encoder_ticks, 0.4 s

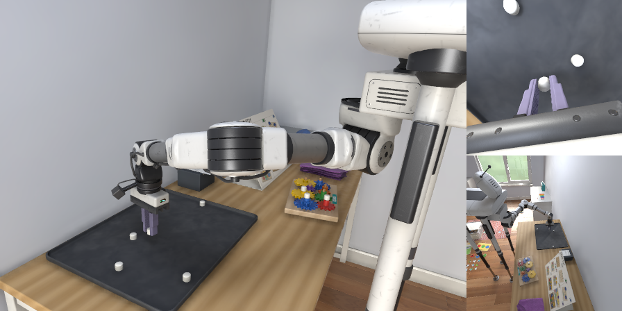R joints -75 98 107 97 84 73 72, 702 255 60, 0 1 -100, 100 -3 0, 19. Torso joints 628. Base. Camera 59 761 553, 56 -77 -32, -80 -60 5
1198,3165,3267,3148,3002,2873,2863,19,628,0,0,2048

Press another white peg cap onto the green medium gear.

1192,3185,3248,3160,2982,2889,2861,0,628,0,0,2048
